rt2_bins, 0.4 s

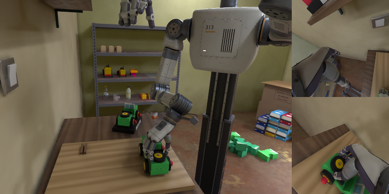R 444 -99 905, 0 -1 -100, 90 -43 1, 57, tips 15 9 125, 21 81 126, 3 80 126, -12 74 122, -28 75 109. L 620 -81 1386, 0 0 -100, -100 0 0, 96, tips 15 12 123, 21 -106 124, 4 -106 125, -13 -107 122, -28 -104 102. Base. Camera 1033 210 1351, -80 -51 -30, -55 84 3

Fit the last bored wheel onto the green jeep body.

0 126 128 157 126 123 128 12 128 115 128 128 142 128 128 142 128 128 148 128 128 144 125 128 128 128 128 128 128 0 128 128 128 128 128 128 128 128 128 128 128 128 128 128 128 128 128 128
